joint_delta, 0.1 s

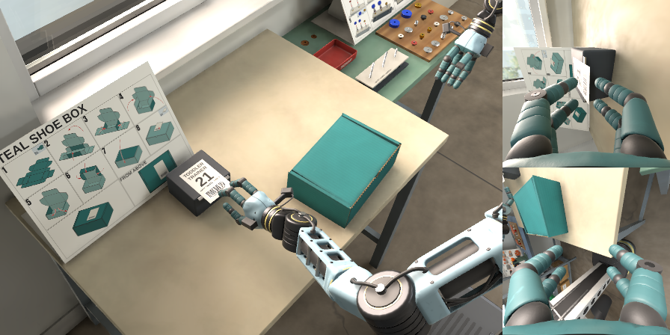R joints 47 76 -61 100 -62 66 -79, 432 -261 931, 0 64 -77, 0 -77 -64, 64, tips 18 -40 131, 19 40 131, -19 40 131, -19 -40 131. L joints 34 65 -68 88 -40 -23 117, 613 383 871, 93 -2 -36, -36 1 -93, 23, tips 18 20 131, 19 -20 131, -19 -20 131, -19 19 131. Torso joints 733. Base. Camera 109 854 1866, 42 -45 -79, -72 -69 1

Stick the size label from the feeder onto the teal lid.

R499501500500501499499501i500500500m500500500r500500500 L432424581408241493687501t500500500i500500500m500501500r500500500 B500500500
